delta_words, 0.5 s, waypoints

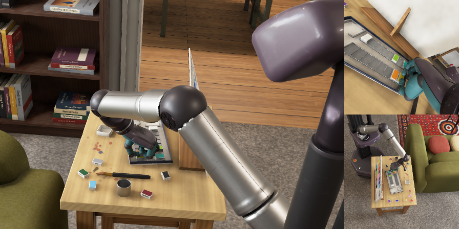R -24 806 1054, 0 100 2, 99 0 16, 1, tips 17 36 104, 18 60 105, 7 43 71, -10 40 63, -21 40 57. Base. Camera 818, 4 52 85, 100 -9 0

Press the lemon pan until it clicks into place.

R right 5 up 7 near 19 tipnear 1 open 1t500496502i499501503m499500503r499500502l500499503 B500500500
